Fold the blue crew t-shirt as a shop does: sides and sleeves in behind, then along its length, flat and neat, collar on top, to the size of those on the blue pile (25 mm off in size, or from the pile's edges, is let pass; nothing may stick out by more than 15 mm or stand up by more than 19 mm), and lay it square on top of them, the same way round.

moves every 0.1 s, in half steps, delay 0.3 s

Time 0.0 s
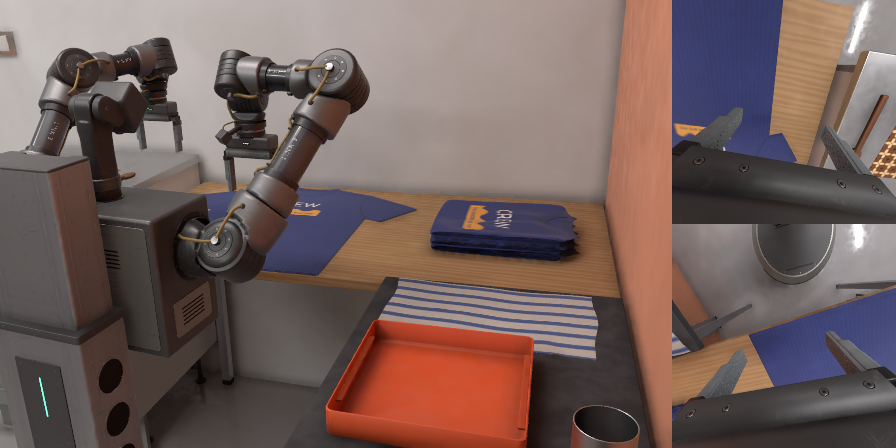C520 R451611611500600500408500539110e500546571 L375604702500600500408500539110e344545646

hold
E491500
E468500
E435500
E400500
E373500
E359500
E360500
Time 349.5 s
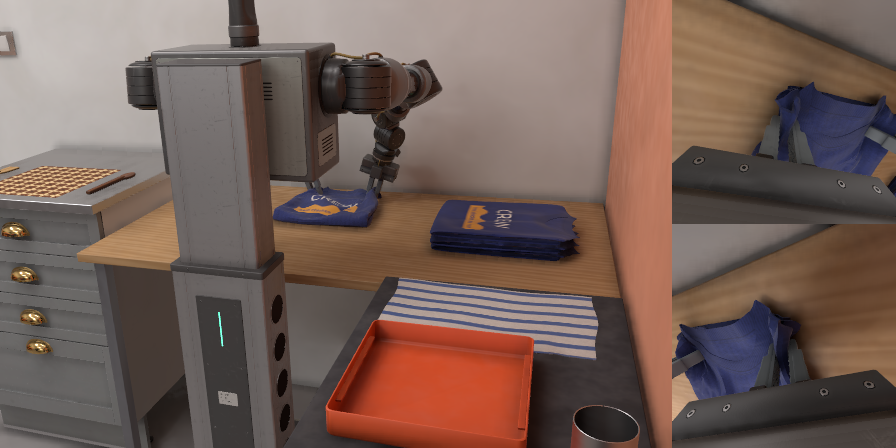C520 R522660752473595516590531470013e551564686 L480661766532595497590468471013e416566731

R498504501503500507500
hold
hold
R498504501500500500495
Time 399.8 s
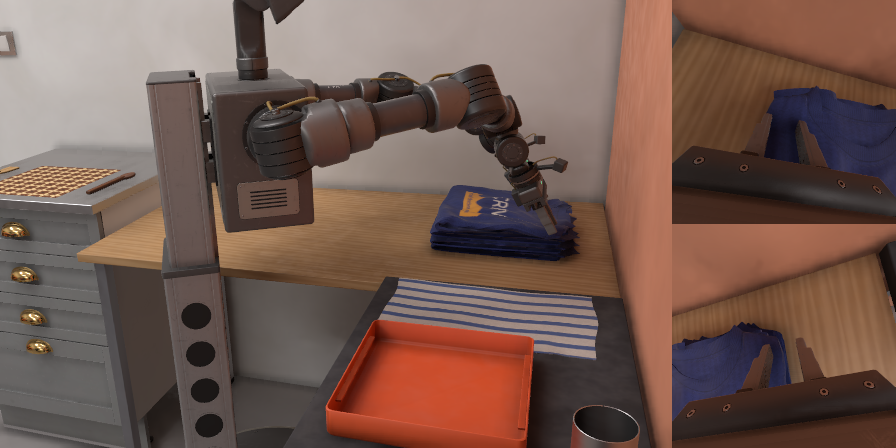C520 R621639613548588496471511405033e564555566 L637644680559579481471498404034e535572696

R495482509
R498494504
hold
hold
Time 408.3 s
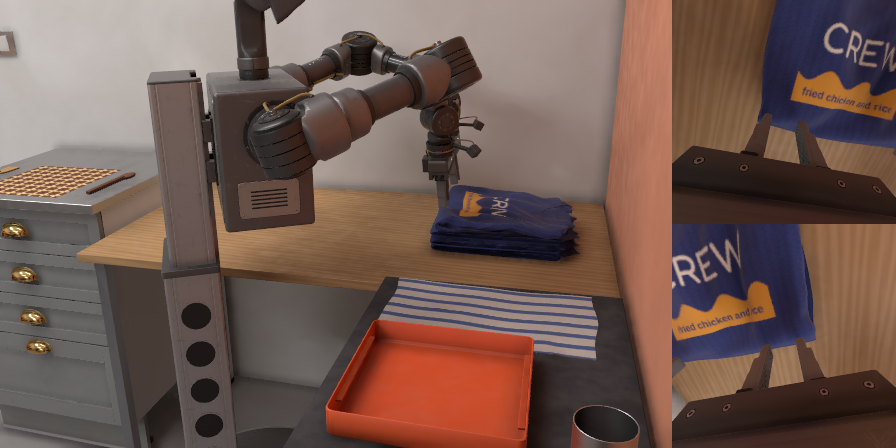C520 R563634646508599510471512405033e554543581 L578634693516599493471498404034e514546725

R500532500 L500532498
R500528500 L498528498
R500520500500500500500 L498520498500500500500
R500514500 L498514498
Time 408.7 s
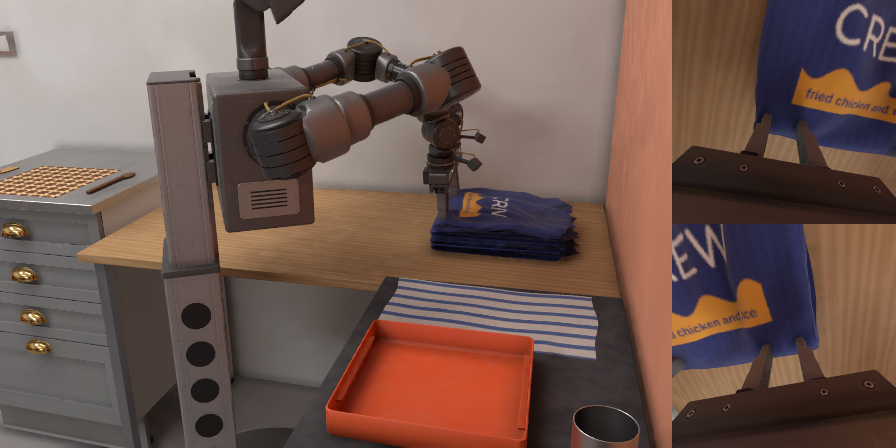C520 R563642646507599509471511405033e555548583 L578642693513599494471498404034e518550723

L500508500
hold
R500502500 L502502500
R500494500 L500494500
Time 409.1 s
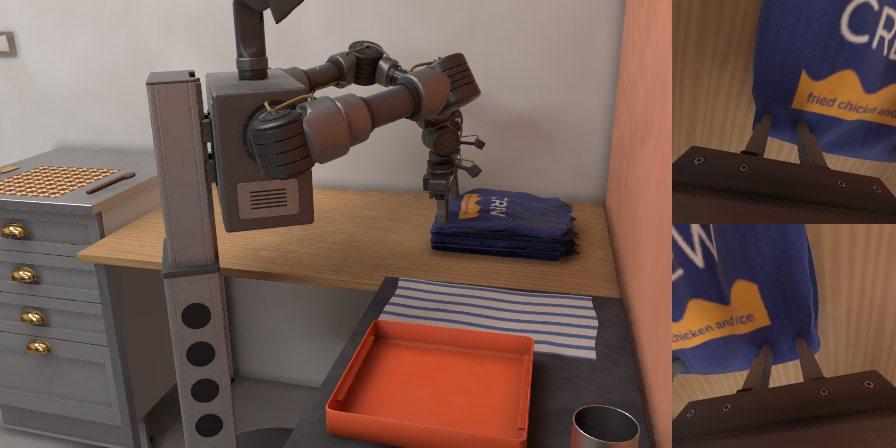C520 R563645646507599509471511405033e555551583 L578645693513599494471498404034e518553722

R500486500 L500484498
R500476502 L502476498
R502470502 L504470498
R504466500 L504466500500500498500
R508468501 L510466499498500496500
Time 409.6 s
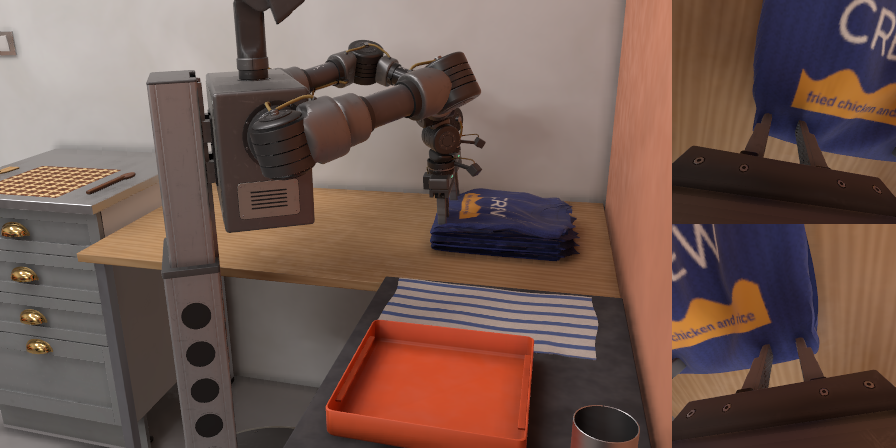C520 R563643646507599509471511405033e555550583 L578643693513599494471498404034e518552723

R512472503 L514470500
R521478509 L525476497498500498500
R529484512 L531482494500500498500
R535498510 L533496492
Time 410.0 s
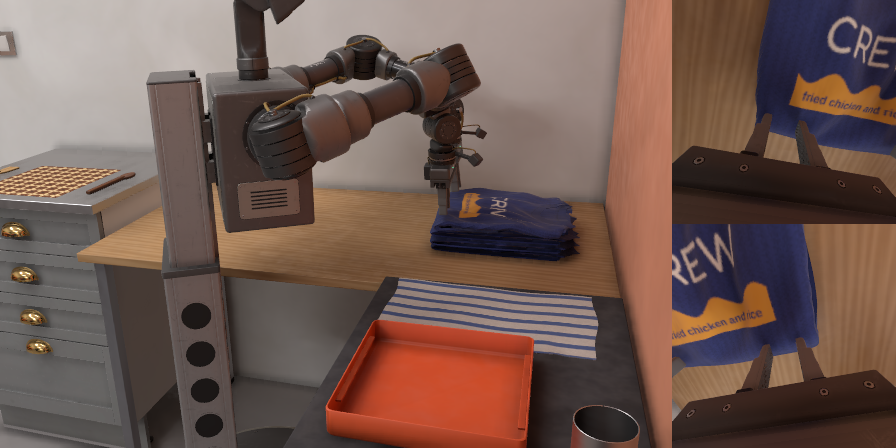C520 R564636647507599509471511405033e554545583 L580636692515599494471498404034e517548722

R533510510 L533510492
R525520507 L527524493502500502500
R518524504 L519528494
R510530501 L509532493502500502500
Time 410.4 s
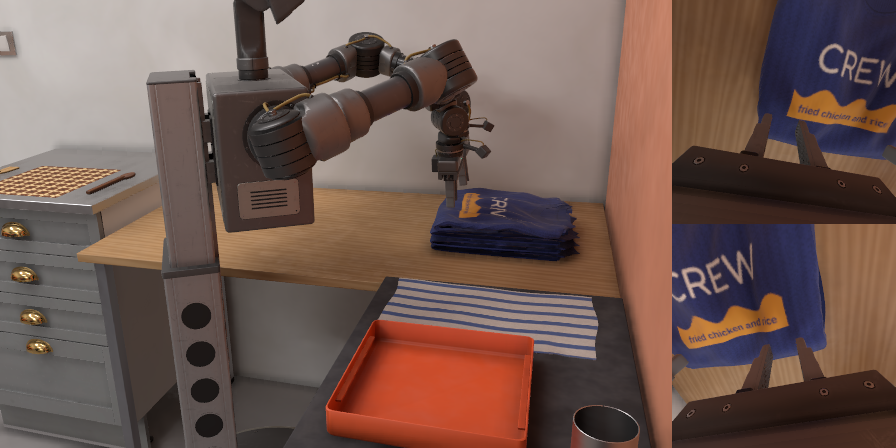C520 R569634649507599509471511405033e553545584 L585633691516599493471498404034e520547719

R506532501 L505532495500500502500
R502530502 L503530494500500502500
R502526500 L500526496
R500522500 L498522496
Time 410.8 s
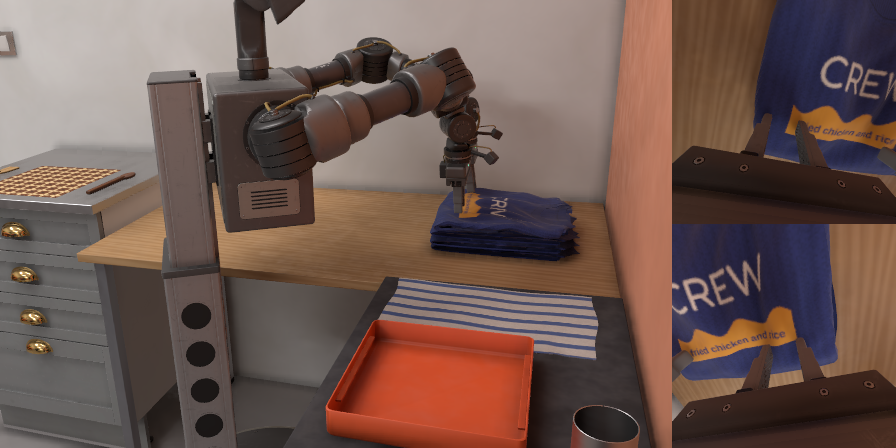C520 R573639650506599509471511405033e552549587 L589639690514599494471499404034e524551714

R500516500 L498516496
L498510498
hold
hold
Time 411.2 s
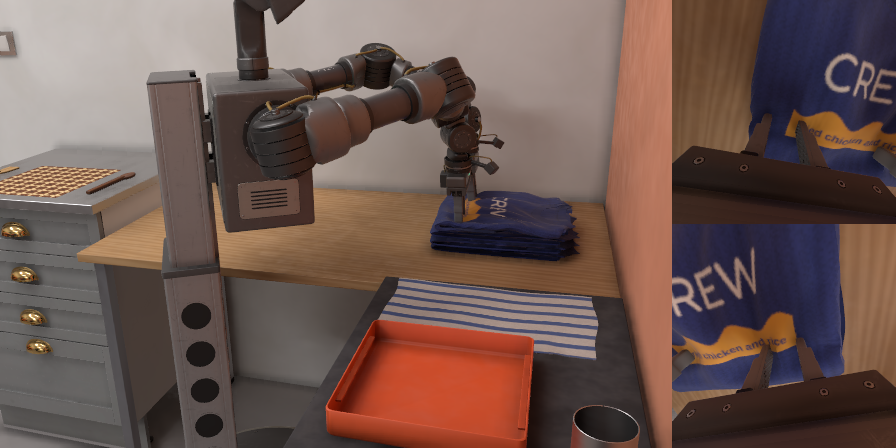C520 R574644650506599509471511405033e553553587 L590644689513599494471498404034e526554713

hold
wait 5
R500498500 L500500500
R500490498 L498490500
R498478498502500498500 L498476500498500498500
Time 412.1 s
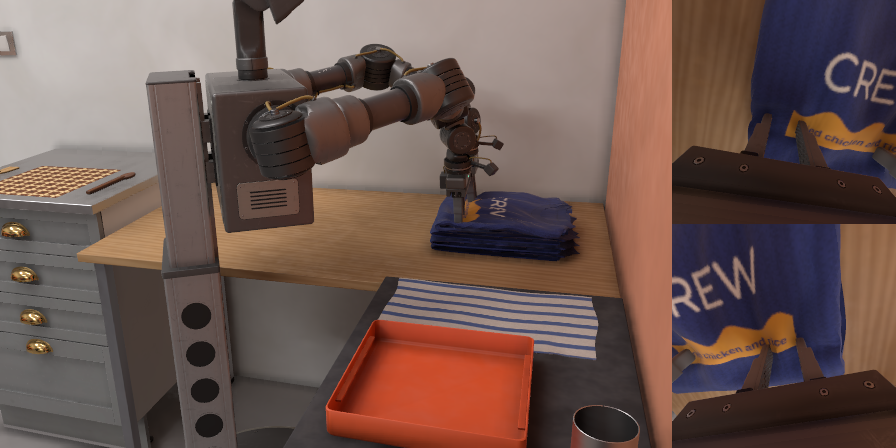C520 R574645650507599509471511405033e552554588 L590645689514599494471498404034e526555713

R496464498502500496500 L496464502497500496500
R492452497503500494500e500458486 L492452503495500493500
R486450496503502492500 L489446505495500493500
R482448496505502489500 L485446506493500491500
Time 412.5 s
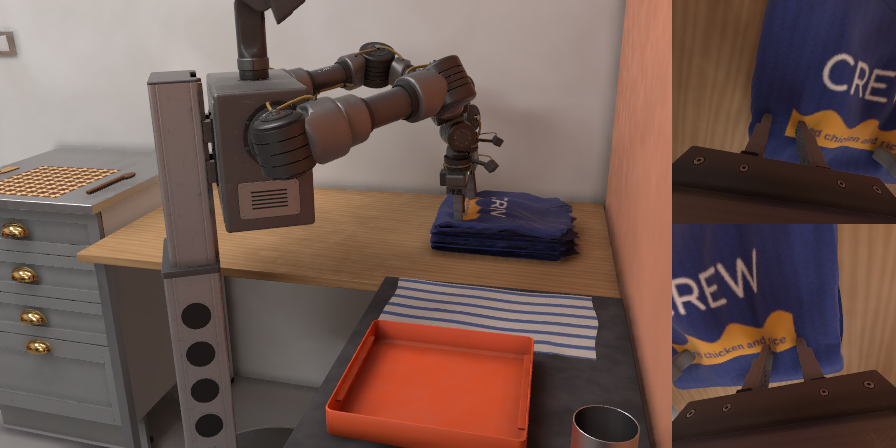C520 R574641649508599510471512405033e553550586 L589641689515599493471498404034e524552715

R481450494506502487500 L481448508491500489500e459472541
R475450493506502485500 L473450511491500489500e448474550
R467452492506502485500 L466450514491498489500e443478552
R463456491506504483500 L464456514489498489500
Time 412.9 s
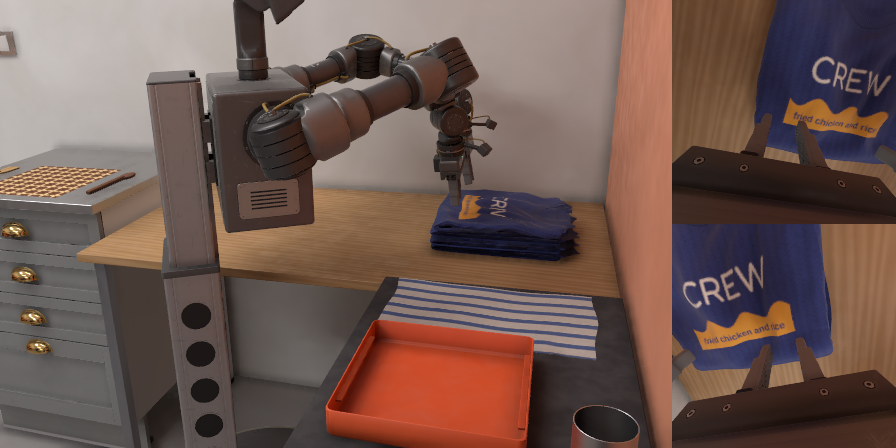C520 R571631649514598513471516406033e553543583 L587631690520597489471495404034e519548720

R463462490506504483500 L464462514489500489500
R461466489506504483500 L460468515491500489500
R461470489506504483500 L458470515491498489500
R461474489506504485500 L460474515491498491500
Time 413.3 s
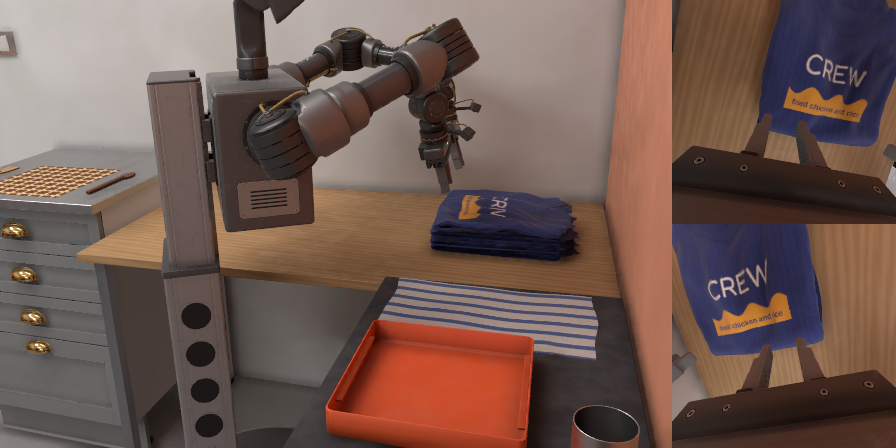C520 R564622647526595517472524407033e552534579 L580621693529594483471491405034e508544730

R463480490506504487500 L464480514491500493500
R471488490503502490500 L473488511495500493500
R481494494501502494500 L481494508497500496500
R492496497 L490498503
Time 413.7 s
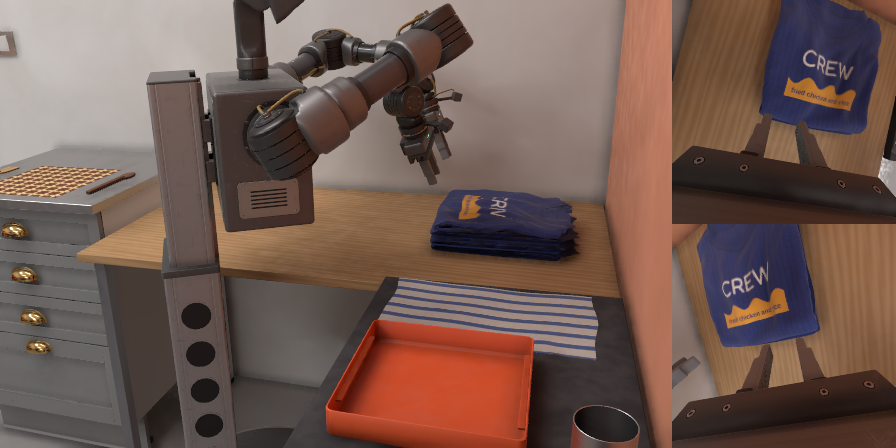C520 R556616645538590520472532409033e549528579 L572615696536591477471488405034e495544740

hold
R500500498500500500500
hold
R500500500 L500500500500500500506
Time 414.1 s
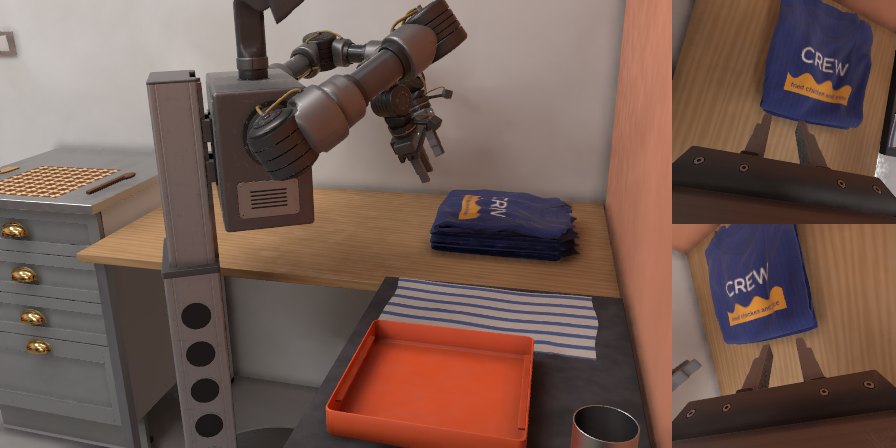C520 R552614644542588521473534410033e546525581 L568614698538589475471486405034e488545744

R502504502500500504500 L504502498502500502500
R506508503497498506500 L509504495503500504511
R511514505495496509500 L515508490505500507500
R515518506494496513500 L520514484507502509517
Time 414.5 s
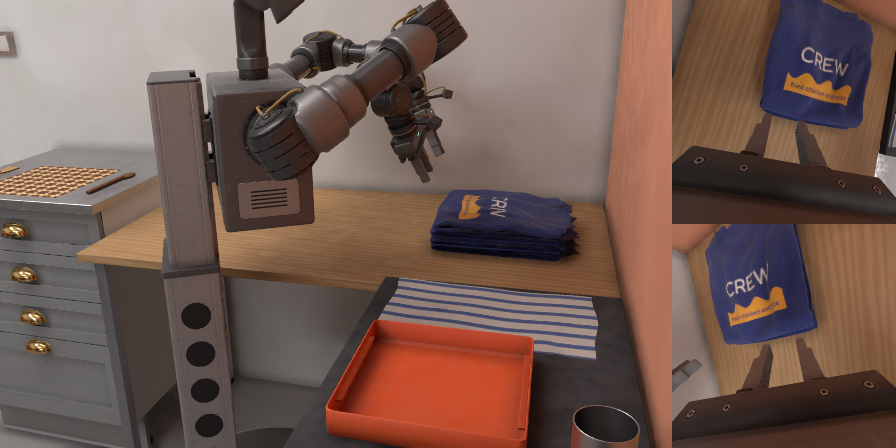C520 R553614644542588521473534410033e546525581 L568614698538589475471486405034e488545744

R517522508494496517500 L524518483507502509500
R517526508494496519500e512522497 L526522483509502511523
R517530510494496519500 L526526483510500513500
R517532510494496519500 L526528481511500511506
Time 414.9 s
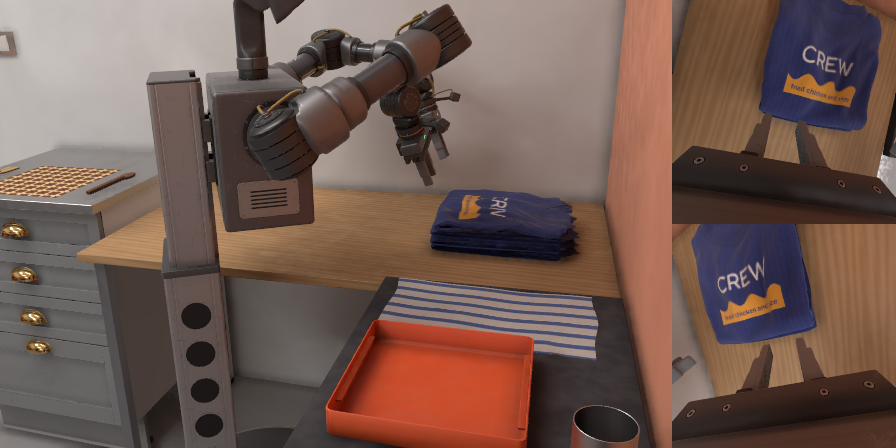C520 R555617645534592518472529408033e549528580 L572616695533592479471488405041e494544741

R517532508494496517500 L526530483509500511500
R513534506494498515500 L524530485509502511506
R511534507494498513500 L524532485509502511500
R511536505494498513500 L524534485509500509506
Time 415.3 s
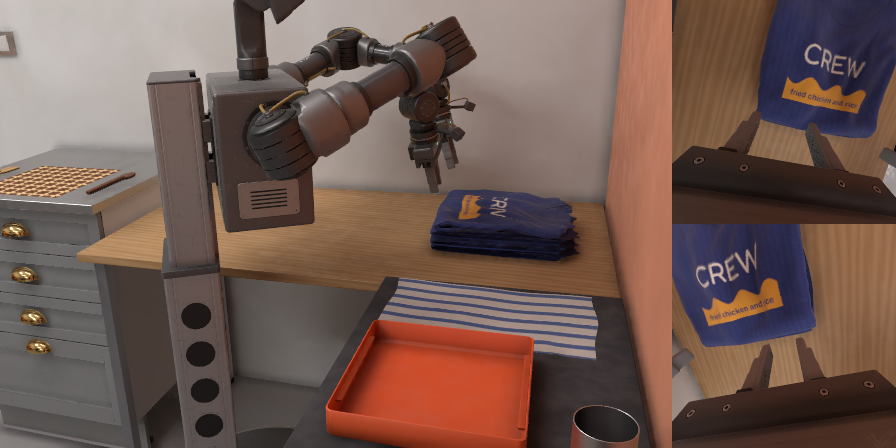C520 R559625647519597514471519406033e552535581 L578623691524596485471493404063e508543730

R511536505497498512500 L524538487509500509500
R510536503497500508500 L520540488507500509500
R505536505497500506500 L516540488505500507500
R503534504 L509540491503500504500e523516475
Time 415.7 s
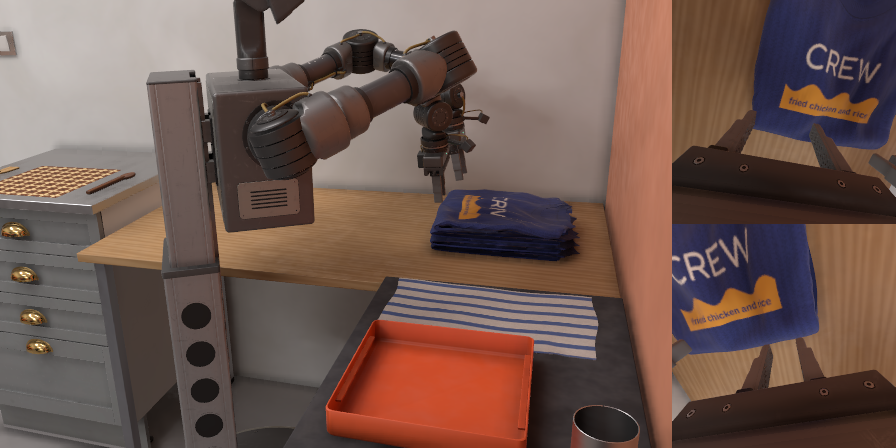C520 R561631648510599510471513405033e552540583 L582629689517598491471496404075e516545723

R502534504 L503538494
R500532504 L501536494502500500500
R500528502 L498532496
R502522500 L498526496
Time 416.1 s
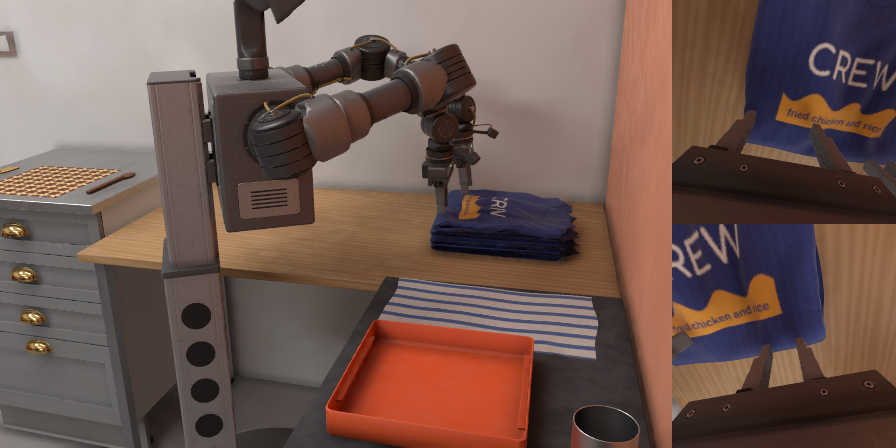C520 R563639649506599509471510405033e552547585 L585637687513599494471498404075e523549715

R502516500 L498522496
R498512500 L498514498
L498508498
hold
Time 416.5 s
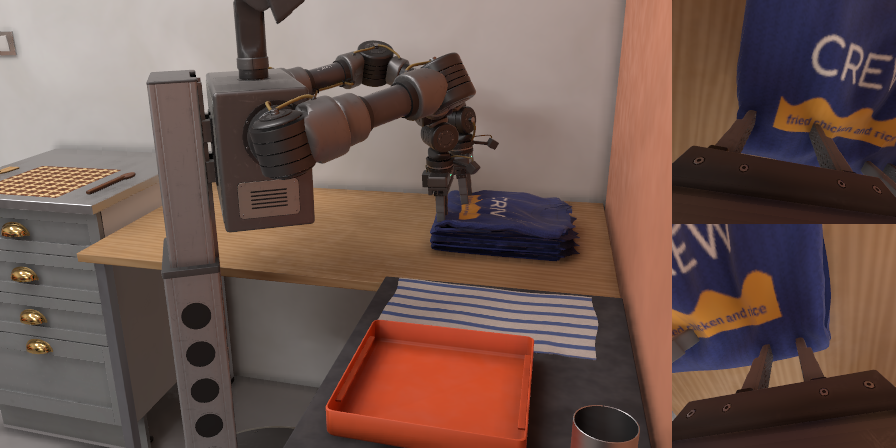C520 R563644650507599509471511405033e553551587 L585644686513599495471498404075e524552714

R502496500 L500498498
R502484500 L500490500
R502472500 L500480500
R502464498 L500472498
